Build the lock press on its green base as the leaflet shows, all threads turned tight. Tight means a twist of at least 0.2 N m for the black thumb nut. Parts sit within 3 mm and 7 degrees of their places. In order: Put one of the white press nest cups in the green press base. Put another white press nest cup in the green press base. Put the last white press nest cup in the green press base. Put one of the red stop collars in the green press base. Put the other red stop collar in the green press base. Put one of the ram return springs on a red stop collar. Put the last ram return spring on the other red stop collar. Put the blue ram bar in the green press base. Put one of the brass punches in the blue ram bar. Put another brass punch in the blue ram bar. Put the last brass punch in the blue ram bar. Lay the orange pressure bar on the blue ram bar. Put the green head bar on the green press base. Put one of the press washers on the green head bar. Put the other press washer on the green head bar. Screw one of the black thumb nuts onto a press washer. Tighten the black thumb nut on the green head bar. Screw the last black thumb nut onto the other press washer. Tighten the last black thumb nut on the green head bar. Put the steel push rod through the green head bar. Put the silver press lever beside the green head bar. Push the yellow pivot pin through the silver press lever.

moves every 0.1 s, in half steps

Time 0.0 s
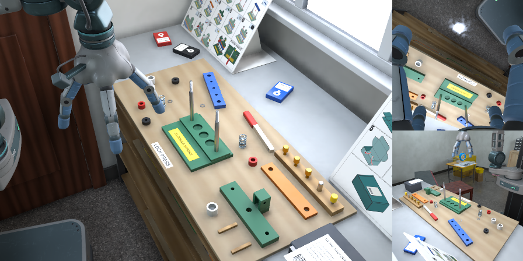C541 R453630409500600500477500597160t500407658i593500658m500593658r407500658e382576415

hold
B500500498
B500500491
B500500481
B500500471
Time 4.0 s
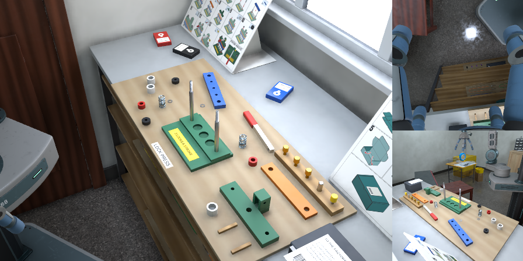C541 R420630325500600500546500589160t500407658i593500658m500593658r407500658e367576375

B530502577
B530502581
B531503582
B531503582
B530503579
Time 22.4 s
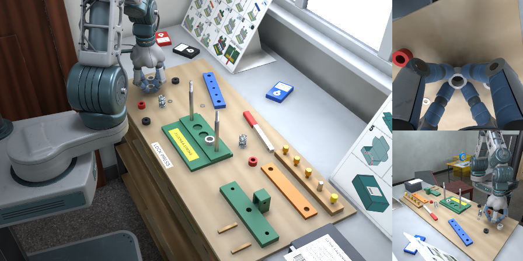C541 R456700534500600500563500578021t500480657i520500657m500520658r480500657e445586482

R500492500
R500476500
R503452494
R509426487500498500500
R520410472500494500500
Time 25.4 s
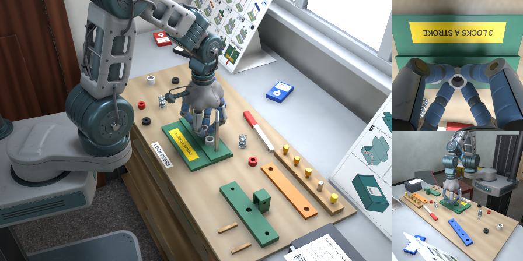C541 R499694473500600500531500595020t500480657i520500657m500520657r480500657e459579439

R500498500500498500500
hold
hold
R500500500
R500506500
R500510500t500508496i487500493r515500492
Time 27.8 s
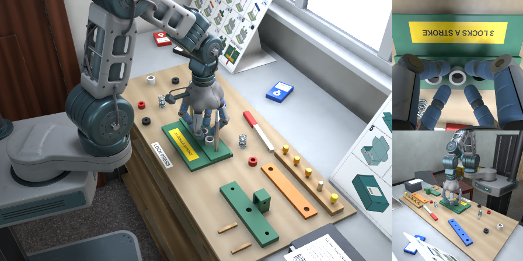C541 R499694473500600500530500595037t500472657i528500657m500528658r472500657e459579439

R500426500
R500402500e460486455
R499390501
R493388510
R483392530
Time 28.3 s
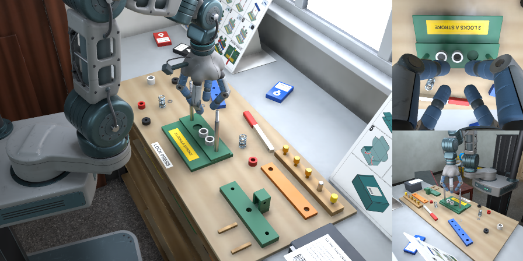C541 R498669474500600500530500595037t500472657i528500657m500528658r472500657e449576430

R469414555
R454444577
R443476595
R439498602
R439512602
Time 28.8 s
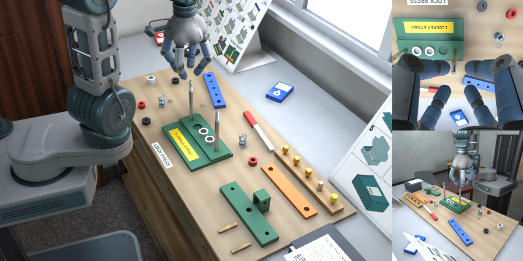C541 R486657494500600499530501595037t500472657i528500657m500528658r472500657e446576437

R441522600
R439530599501498501500
R441536595
R443544592
R446550592501498499500
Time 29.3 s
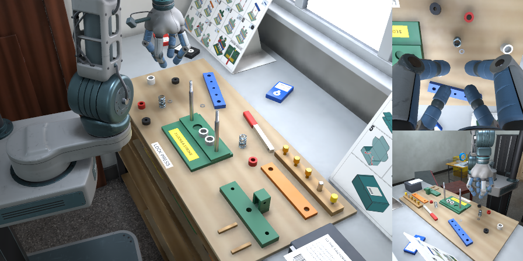C541 R471665519500600499529501596037t500472657i528500657m500528658r472500657e446577456

R446556589
R447560587
R450562582
R453562579
R463562561
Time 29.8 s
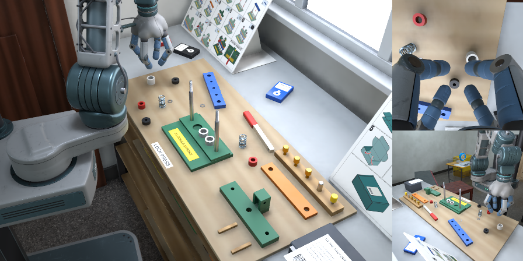C541 R457681541500600499529501596037t500472657i528500657m500528658r472500657e444583479

R479564535
R495556512
R501540501
R501522499
hold
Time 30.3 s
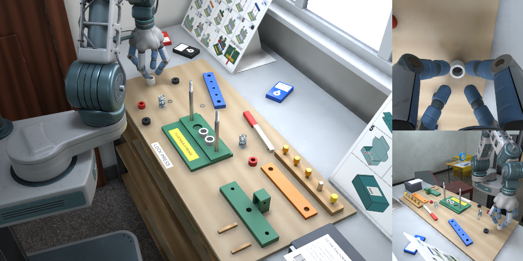C541 R455693546500600499529501596037t500472657i528500657m500528658r472500657e444588488

R500502500
R500500500
hold
R500502500
R500514500
R501528501
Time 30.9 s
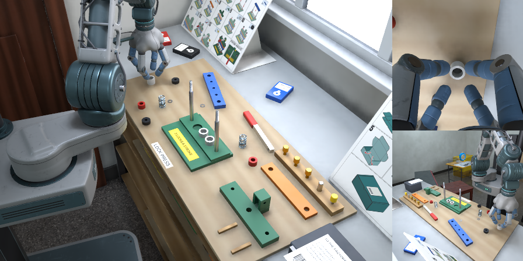C541 R455694546500600500529500596037t500472657i528500657m500528658r472500657e444588488

R501534499
R500530500
R499518499
R500506500
hold
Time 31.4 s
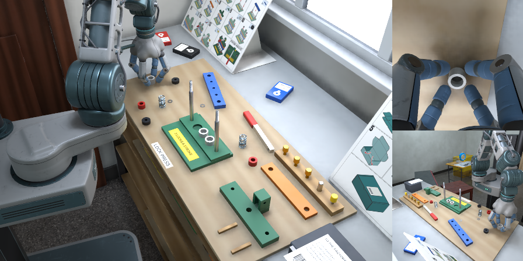C541 R455700546500600500529500596037t500472657i528500657m500528658r472500657e444590491

hold
Rt500504500i495500500m500495500r504500500
hold
Ri495500500m500495500r504500500
Rt500504501i495500500m500494500r504500501
Ri495500500m500495500r504500501
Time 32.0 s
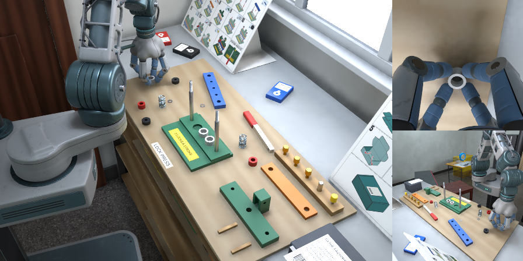C541 R455700546500600500529500596025t500477658i521500658m500521658r477500658e444590491

Rt500504500i495500500m500494500r505500500
Rt500502499i497500499m500497499r503500499
Rt500506497i492500496m500491496r509500496
Rt500509495i486500492m500486492r514500492
Rt500510495i485500492m500484491r516500492
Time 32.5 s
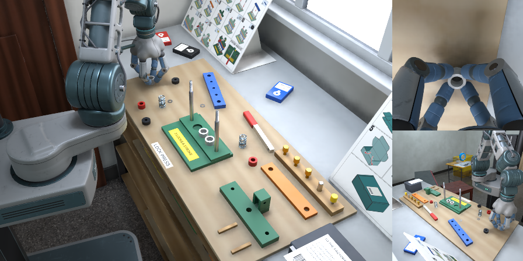C541 R455700546500600500529500596021t500479657i519500657m500519658r479500657e444590491

R500492500
R501476499
R504452493
R509426484501500501500
R520414467503500503500
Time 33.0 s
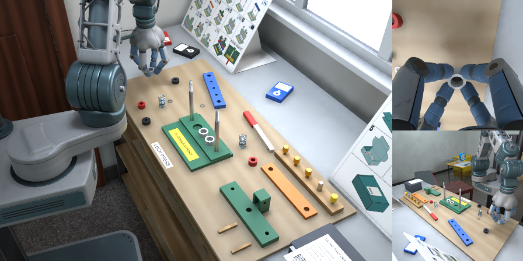C541 R456689544500600501529499596021t500479657i519500657m500519657r479500657e444586485

R533414446503500503500
R545418430504500504500
R549424423506500503500
R551430417506502503500
R551436414504502504500
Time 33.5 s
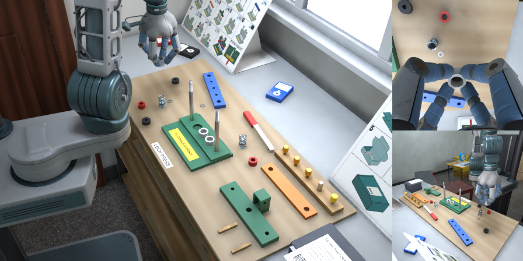C541 R468669525498600506529495595021t500479657i519500657m500519657r479500657e446578461

R554442411504500504500e509490408
R557450408504500504500
R558458407506500505500
R559468405506502505500
R562476402507502504500
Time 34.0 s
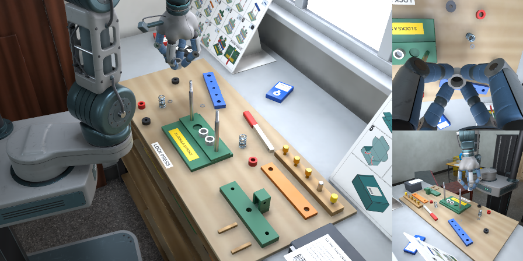C541 R482657501494599512530491595021t500479657i519500657m500519657r479500657e447576438

R562486400507500504500
R557510405504500504500
R547540421504502504500
R534566445
R520586469
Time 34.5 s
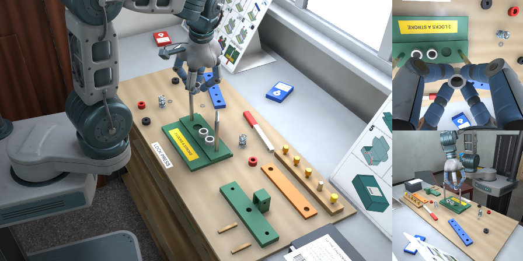C541 R494666481491598517531487594021t500479657i519500657m500519657r479500657e449576428

R507596490500500500500
R501598499
R500590500
R500580500
R499562501
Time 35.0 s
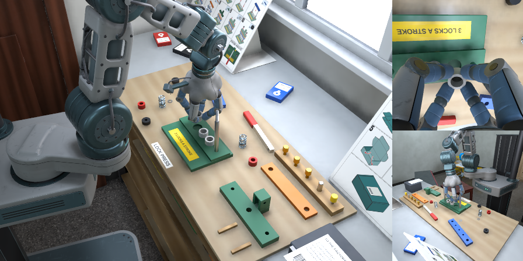C541 R495689481491598517531487594021t500479657i519500657m500519657r479500657e458579434

R499542499
R500522500
hold
hold
hold
hold
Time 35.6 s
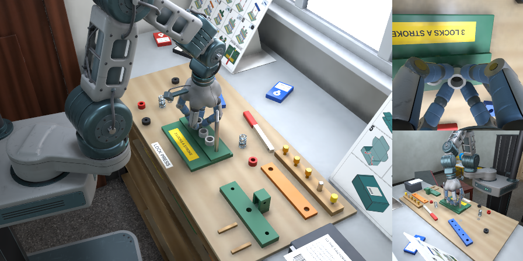C541 R495693481491598517531487594021t500479657i519500657m500519657r479500657e461580436

R500500500
R500504500
R499508501
R499512501
R499512501
R500510500
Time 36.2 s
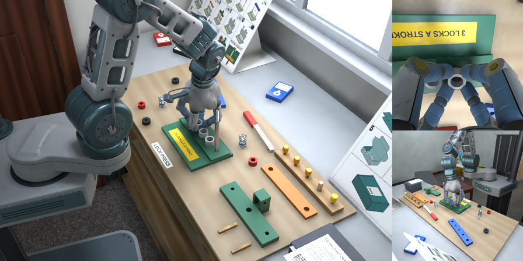C541 R495696481491598517531487594021t500479657i519500657m500519657r479500657e462580437

R500508500
hold
Rt500508497
hold
hold
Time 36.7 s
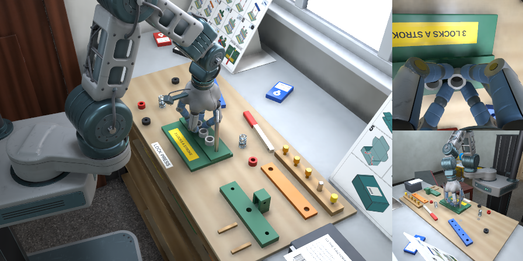C541 R495696481491598517531487594021t500479657i519500657m500519657r479500657e463581438

Rt500504498i492500496m500492496r507500496
Rt500500499i501500500m500501500r501500500
Rt500498500i502500500m500502500r498500500
Rt500496500i504500500m500504500r496500500
hold
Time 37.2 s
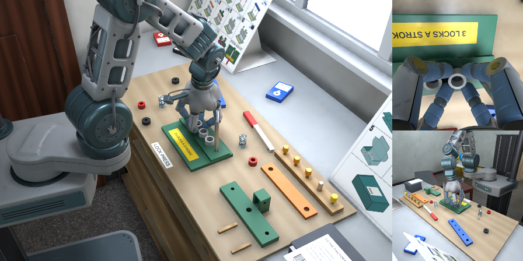C541 R495696481491598517531487594026t500477657i522500657m500522657r478500657e463581438

Rt500497500r496500500
hold
Rt500498501r497500501
Rt500498501r497500501
hold
R500492500
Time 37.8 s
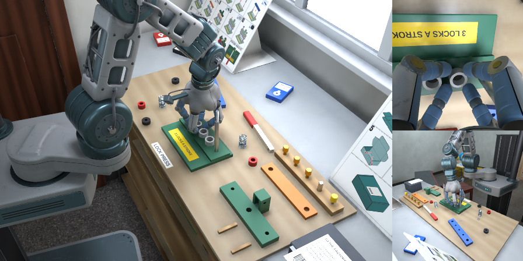C541 R495696481491598516531487594030t500474657i524500657m500524657r475500657e463581438

R500476500
R500452500i502500500m500502500
R500426500t500501500r501500500
R500404500m500502500
R500390500t500501500
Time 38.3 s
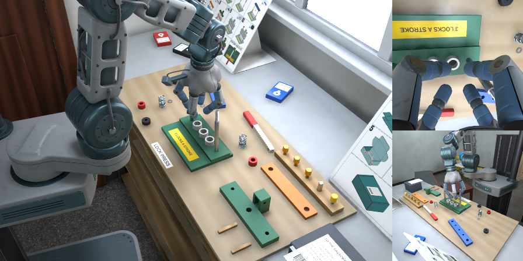C541 R495679481492598517531487594032t500474657i526500657m500526657r474500657e455577432

R490388508t500499500r500500501
R474392520497502500500t500499500r499500500
R451416536494508497500e460496488
R427448553490512496500e464498497
R412484563490512496500
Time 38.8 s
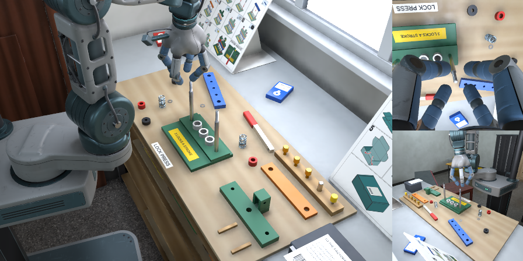C541 R483658489495599513537490592034t500473657i526500657m500526657r473500657e443576427

R407514566489512498500
R411538562491514498500
R420558557491514498500
R426572551491512498500
R430578550491510498500
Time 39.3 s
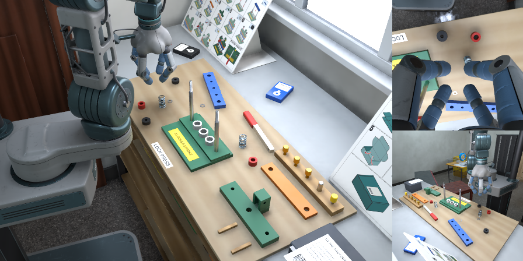C541 R462671504499600504547497588034t500473657i526500657m500526657r473500657e441576438

R433578547494508497500
R438578544494508497500
R453576533496508499500
R473570518
R489558506
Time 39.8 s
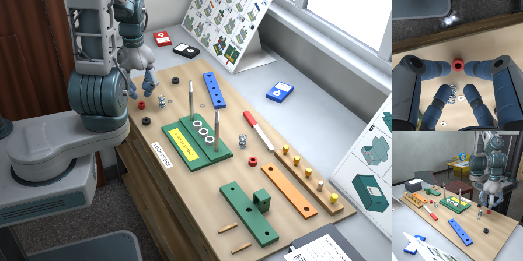C541 R450691513500600500552500585034t500473657i526500657m500526657r473500657e441577458

R497540500
R500522500
R501508499500500500500
hold
hold
hold
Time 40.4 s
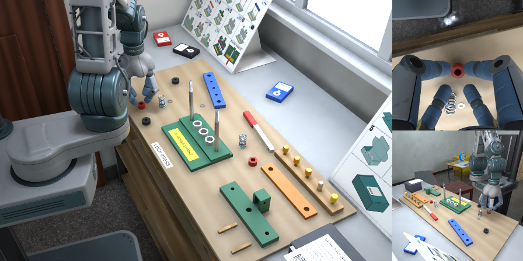C541 R450695513500600500552500585034t500473657i526500657m500526657r473500657e442578463

R500514500
R501530501
R501534501
R500528500
R499516499
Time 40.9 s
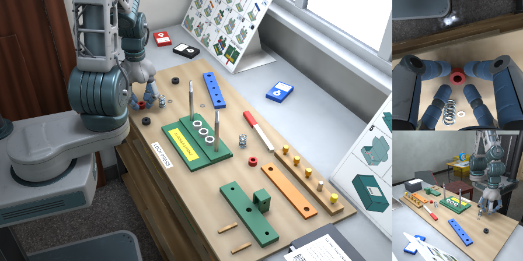C541 R450701513500600500552500585034t500473657i526500657m500526657r473500657e443580468

hold
hold
hold
Rt500505500i495500500m500495500r504500500
hold
Rt500505500i495500500m500495500r504500500
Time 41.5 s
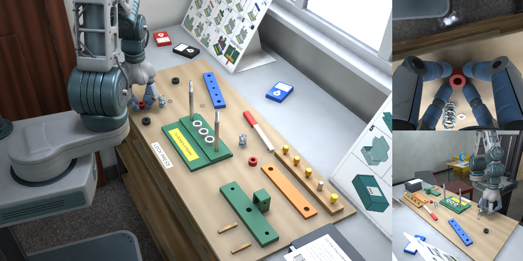C541 R450702513500600500552500585027t500477657i523500657m500523658r476500657e443580469

Rt500505500i495500500m500495500r504500500
Rt500505500i495500500m500495500r504500500
Rt500501500i495500500m500499500r504500500
Rt500501499i498500499m500498499r501500500
Rt500505497i493500496m500492496r506500497
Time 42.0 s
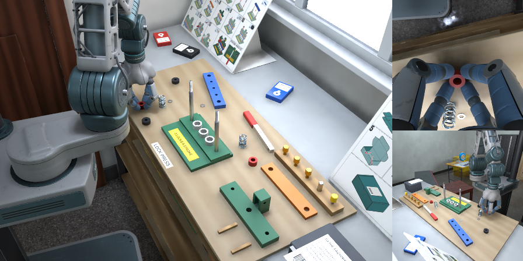C541 R450702513500600500552500585021t500480658i519500658m500520658r479500658e443580469

Rt500509496i488500493m500486493r512500494
Rt500511495i484500492m500483492r515500492
R500490500i485500493
R500474500
R508450497i486500493
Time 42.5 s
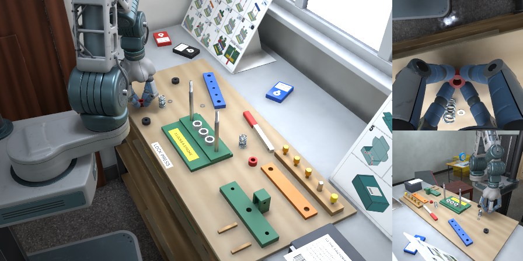C541 R450698513500600500552500585018t500482657i518500657m500519657r480500657e442579467

R521424489
R539410478
R558408466
R573414458499502501500
R583420454
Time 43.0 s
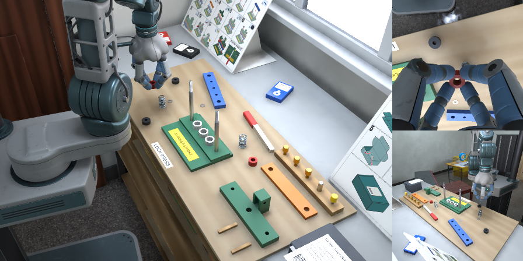C541 R463676505500600500553500585018t500482657i518500657m500519657r480500657e442576447

R586422451
R586422451499502499500
R584424452
R583428454
R570452461
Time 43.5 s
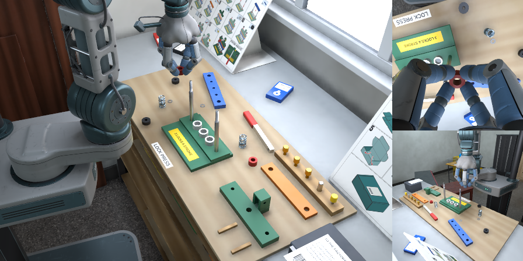C541 R485656493500600500554500584018t500482657i518500657m500519657r480500657e443576436

R551490471
R530520484
R514528494
R503522497
hold
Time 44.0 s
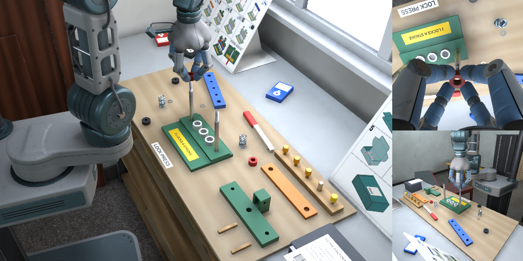C541 R490660490500600500554500584018t500482657i518500657m500519657r480500657e446576437

R500504500
hold
R500500500
hold
R499506501
R499514501
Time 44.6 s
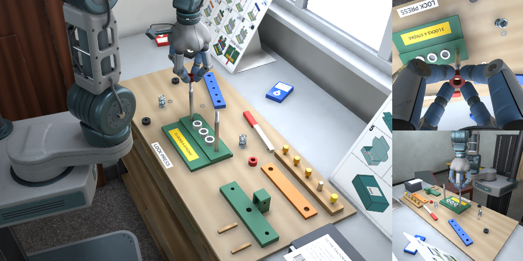C541 R490661490500600500554500584018t500482657i518500657m500519657r480500657e446576437

R499524501
R500532500
R500542500
R500548500
R499552499
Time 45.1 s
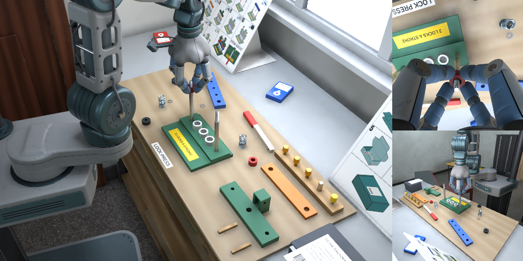C541 R490671490500600499554500584018t500482657i518500657m500519657r480500657e448576439

R500552497
R500552500
R500550500
R500548500
R500542500
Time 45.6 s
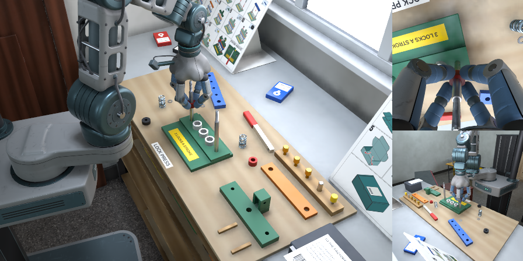C541 R490685490500600499554500584018t500482657i518500657m500519657r480500657e452578444

R500532500
R500520500t500509496
R500508500
hold
hold
R500500500t500507497i489500495m500488494r511500495
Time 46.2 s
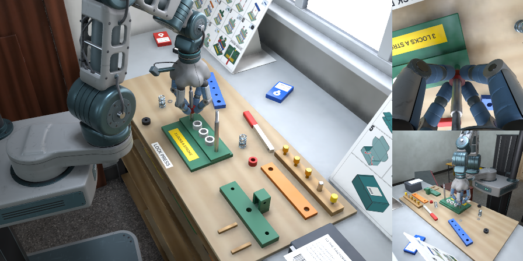C541 R490688490500600500554500584018t500482657i518500657m500519657r480500657e454578447

Rt500502499i496500498m500496498r504500498
Rt500499500i501500500m500501500r499500500
Rt500497500i503500500m500503500r497500500
Rt500495500i505500500m500505500r495500500
Rt500494500i507500500m500506500r494500500
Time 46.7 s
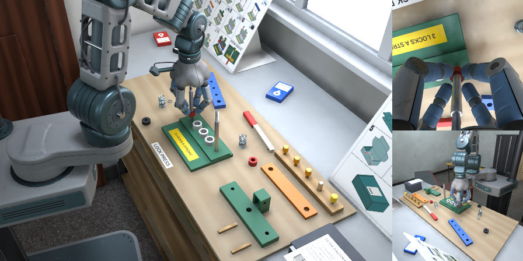C541 R490688490500600500554500584027t500477657i522500657m500523658r476500657e454578447

Rr497500500
Rm500502500
hold
hold
R500496500
R500484500
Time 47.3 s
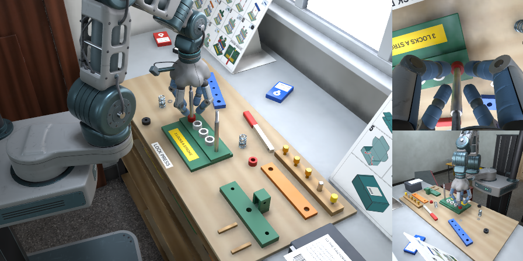C541 R490688490500600500554500584033t500474657i527500658m500526658r474500657e454578447

R500466500
R500440500
R501416499
R504398496e475492459
R509392490499496501500
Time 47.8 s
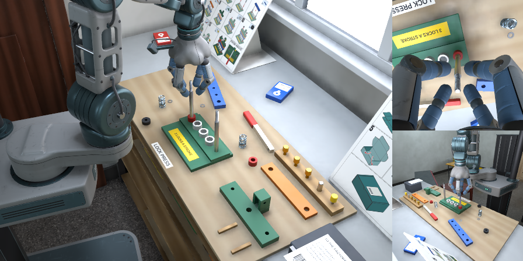C541 R490668490501600500553500585033t500474657i527500658m500526658r474500657e448576439

R528406472499486501500
R549430453499478501500
R566468436500472500500
R575500427500466500500
R577518424500464500500
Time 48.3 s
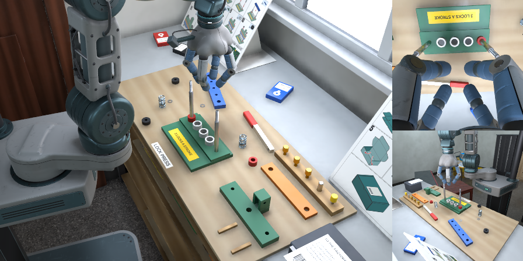C541 R505657475500600500532500595033t500474657i527500658m500526658r474500657e449576432

R576522426500466500500
R574522424500466500500
R573524426499466499500
R573532429499466499500
R568542435500468497500
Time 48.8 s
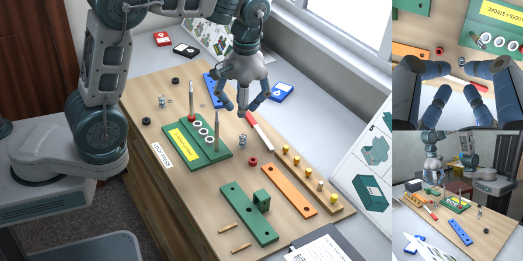C541 R524664456499600500502500600033t500474657i527500658m500526658r474500657e460579428

R556560445501474499500
R539576460501482499500
R522588479499490499500
R510592492499494499500
R501584499
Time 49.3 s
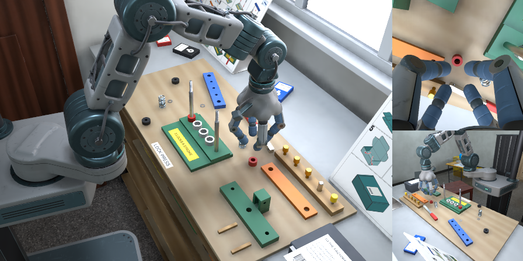C541 R532685449499600500489500599033t500474657i527500658m500526658r474500657e472584427

R500570500
R499550501
R499532501
R499514501
hold
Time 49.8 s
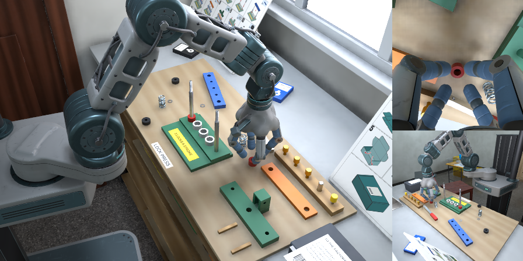C541 R532695449500600500489500599033t500474657i527500658m500526658r474500657e477588429

hold
R500514500
R499530499500502500500
R499534499
R500528500
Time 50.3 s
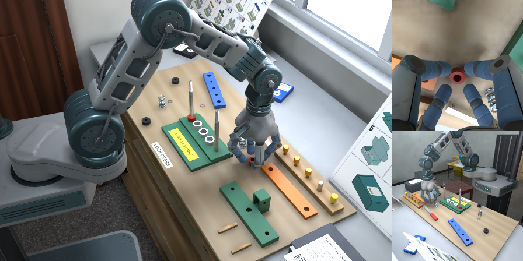C541 R532700449500600500490500600033t500474657i527500658m500526658r474500657e479589430

R500516500
R500506500
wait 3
Rt500504500i495500500m500494500r504500500
hold
Rt500504500i495500500m500494500r504500500
